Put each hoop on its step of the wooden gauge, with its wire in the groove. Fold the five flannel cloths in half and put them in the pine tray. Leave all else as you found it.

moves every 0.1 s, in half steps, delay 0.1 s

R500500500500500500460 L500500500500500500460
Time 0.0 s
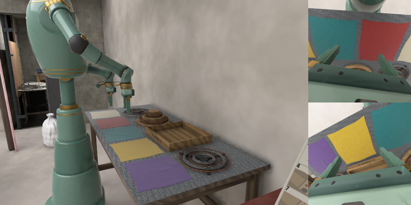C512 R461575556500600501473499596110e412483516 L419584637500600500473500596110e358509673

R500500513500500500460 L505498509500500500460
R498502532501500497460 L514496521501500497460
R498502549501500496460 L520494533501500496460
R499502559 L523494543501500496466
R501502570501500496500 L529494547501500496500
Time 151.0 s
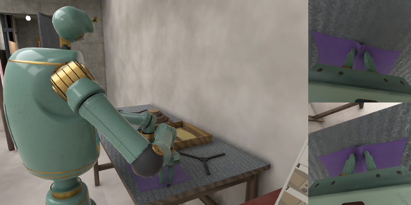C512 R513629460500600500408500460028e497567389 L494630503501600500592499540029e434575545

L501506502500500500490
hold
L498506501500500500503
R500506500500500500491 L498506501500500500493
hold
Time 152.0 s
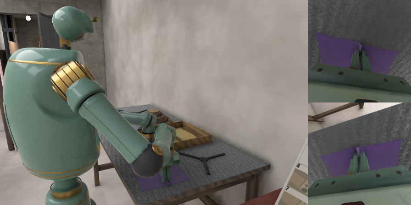C512 R513629460500600500408500460006e497567389 L494630503500600500592500540006e434575545

hold
R502506499500500500495 L499506503500498500495
hold
hold
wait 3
R502496499 L501494502
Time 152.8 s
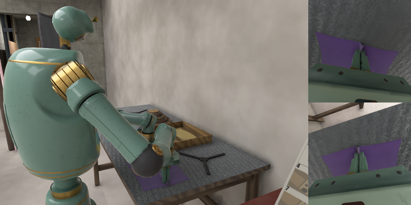C512 R513629460500600500408500460002e497567389 L494630503501600500591499540002e434575546

R502484499 L501484502
R502472499501500497500 L501472502501500497500
R500466500 L500466500
R500462500501500497500 L500462500501500497500
R503460501501500497500 L503460501501500497500
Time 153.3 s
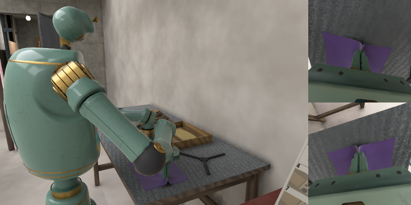C512 R513624460502600501408502460002e499565388 L494624504502600501591498540002e435574547

R503458501502500495500 L503458501502500495500e506492506
R503454503503500490500 L503456501506500492500e505492507
R503452508506500487500 L502452506506500487500e505490513
R505448513507498485500 L504448511507500485500
R506448517507498483500 L503448516507498485500
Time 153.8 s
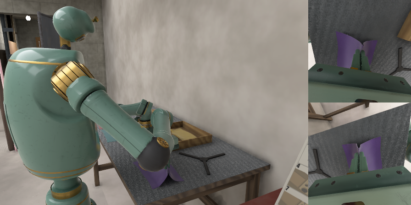C512 R514610461512599506409513460002e502560386 L495610505512599505591487540002e436571551

R505448520507500483500 L504448518509498484500
R505450521509500482500e508494512 L505450521509500482500
R507452525509500482500e507498514 L506452523509500482500
R507456527509498482500 L505456526509498482500
R506460530509498482500 L505462528509498484500
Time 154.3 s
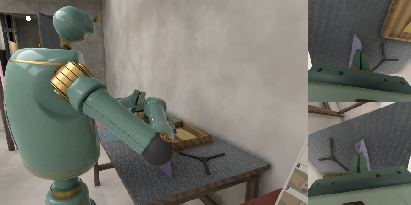C512 R516598466526596512413529461002e504558388 L496598510526596512587471540002e437567557

R507466532507498483500 L507466532509500484500
R508466535507498483500 L507466533507498483500
R509470539507498483500 L506470536507498483500e484498520
R510472541509498482500 L505472539507498485500e481498519
R510476541507498485500 L505474540508498487500
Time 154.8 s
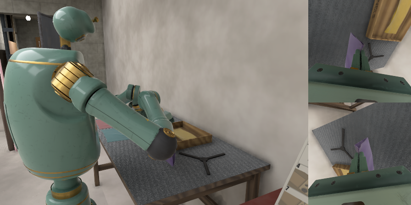C512 R518589476540590519419544462002e507558395 L497589519540590518581456538002e434564563

R510478541508498487500 L508476542508498487500
R509482539506500487500 L507482540508498487500
R507482538506500487500 L507484538506500487500
R505486534505498490500 L505486534504500488500
R506488530505498490500 L503488528505498490500
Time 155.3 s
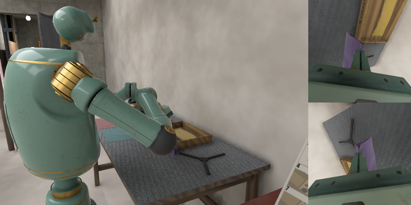C512 R521584487551583525426556464002e508559405 L500584530551582524574443536002e428562570

R504494518 L501494516
hold
hold
hold
hold
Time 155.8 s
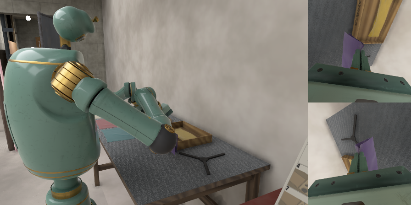C512 R521583489553581526427559464002e508559407 L500583532553581526573441536002e427562571

hold
hold
hold
hold
hold
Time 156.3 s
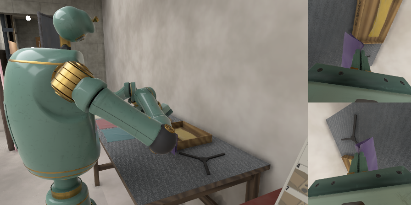C512 R521583489553581526427559464002e508559407 L500583532553581526573441536002e427562571

B503507500
B507518500
B512530500
B516541500
B520549500
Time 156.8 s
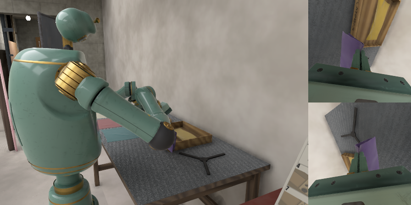C512 R520583499553581526427559464002e507559415 L499583542552581526573441536002e426562578

B523556500
B524559500
B524560499
B523557500
B520551500
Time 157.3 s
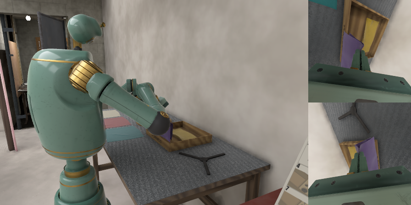C512 R518583535553581526427559464002e505559452 L497583578553581526573441536002e424562616

B517544500
B514534500
B509523500
B504511500
hold
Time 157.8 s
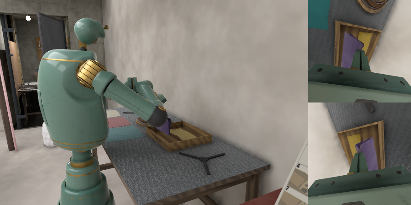C512 R517583551553581525427559464002e504559468 L496583595553581526573442536002e423562632

hold
hold
hold
hold
hold
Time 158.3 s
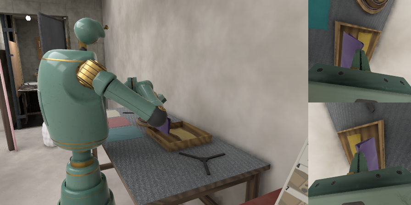C512 R517583551553581526427559464002e504559469 L496583594553581526573441536002e423562633

hold
hold
hold
hold
hold
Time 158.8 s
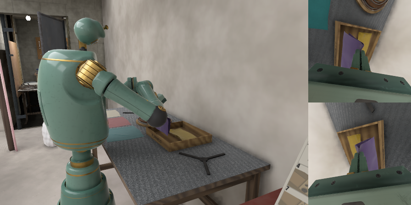C512 R517583551553581526427559464002e504559469 L496583594553581526573441536002e423562633

hold
hold
hold
hold
hold
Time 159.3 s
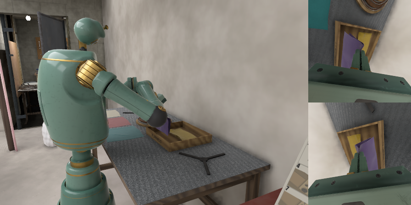C512 R517583551553581526427559464002e504559469 L496583594553581526573441536002e423562633

R515500506501500497500 L515500506501500497500
R529500511 L530500513
R541500515502500495500 L542500517502500495500
R549500519504500494500 L549500519502502493500
R553500520504502494500 L553500520502502493500
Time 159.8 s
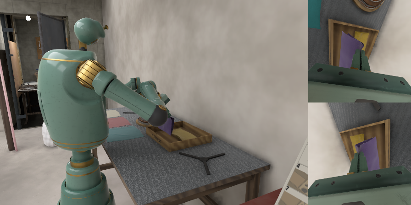C512 R525583554555579527429561465002e504558470 L504583597555579527571439535002e425561632

R554500522504502492500 L555500523502502493500
R559502524504500492500 L560502526504500492500
R564504527504500492500 L562504527504500492500
R564504527504500492500 L564504527504502492500
R567506528504500492500 L567506530504502492500
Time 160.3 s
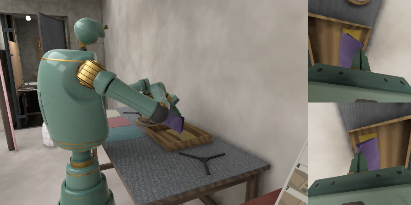C512 R539584560559576528432565467002e506556473 L518584603558576529568435533002e429558631

R567508530504500494500 L568508532502502493500
R567512530502500495500 L566512532502500493500
R565514528502500495500 L564512531
R561518530502500495500 L561516530502500495500
R556518527502500495500 L558518527
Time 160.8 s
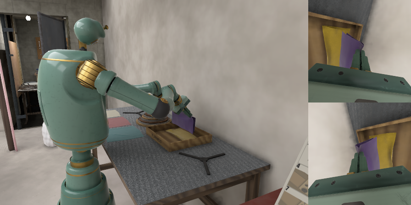C512 R559588569563572529435569469002e507553482 L538588612562572530565431531002e438554626

R548520524 L549522525502500495500
R540524518 L541524522
R535528515501500497500 L536528517
R529530511 L528530514
R520530508 L520530510
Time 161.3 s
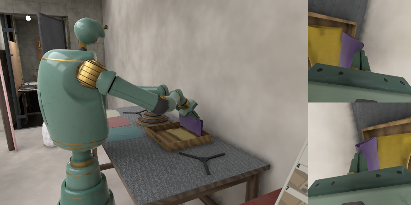C512 R569595574564571530436571470002e506551491 L549595617563571531564430530002e444552620

R505524502 L505522502
R492518496 L492516496
R487516492 L485516494
R484516491 L483516493
R482518491 L480520492
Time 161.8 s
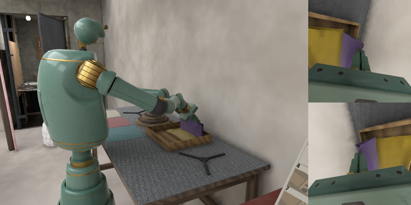C512 R568600573564571530436571470002e505554490 L548600616564571531564429530002e443554619

R480520492 L480520492
R480522490 L480522492
R479524488 L480524490
R477526489 L477526489
R477524489 L475526490
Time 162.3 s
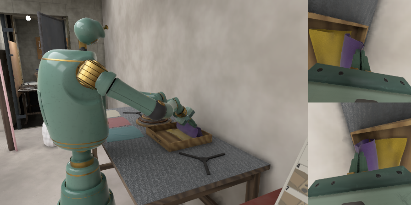C512 R563606571564571530436571470002e503558487 L542606614564571531564429531002e439559620

R475526490 L475524490e484510508
R475526488 L475526488
R475526488 L475524490
R475524488 L475526488
R475522488e496510482 L475522488
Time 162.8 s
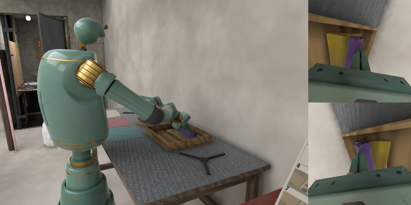C512 R556613568564571530436571470002e500563483 L536613611564571531564429531002e434563622

R475522488 L473522488
R475522488 L475522488
R475520488 L475520490
R475518490 L475518490
R477518489 L478516491
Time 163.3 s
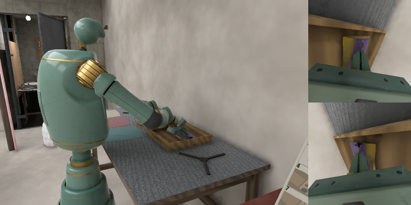C512 R549618565564571530436571470002e498566479 L529618608564571531564429531002e429567622

R480516490 L480516490
R482514491 L480514490
R482512491 L482512491
R485508493500498500500 L485510494
L492506496
